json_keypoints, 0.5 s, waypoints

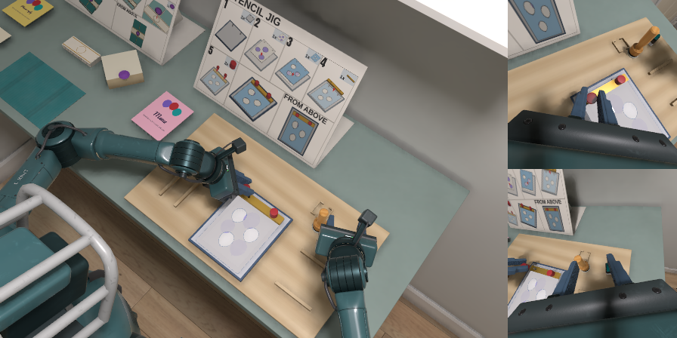R 521 -319 156, 74 23 -64, 29 -96 -1, 52. L 527 -73 78, 42 -46 -79, -75 -66 -1, 19. Base. Camera 8 -358 1151, 46 24 -86, 52 -86 4
{"right": {"points": [433.0, -346.8, 232.7, 510.8, -284.6, 156.6, 531.7, -353.2, 155.8]}, "left": {"points": [476.9, -18.8, 171.9, 512.4, -86.4, 77.3, 541.5, -60.5, 77.8]}, "base": [0.0, 0.0, 0.000]}

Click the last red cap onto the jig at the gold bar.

{"right": {"points": [432.9, -346.7, 233.0, 510.6, -284.5, 157.0, 531.6, -353.1, 156.2]}, "left": {"points": [476.0, -23.9, 166.5, 514.9, -88.4, 71.9, 536.4, -69.6, 72.3]}, "base": [-0.2, -0.1, 0.000]}
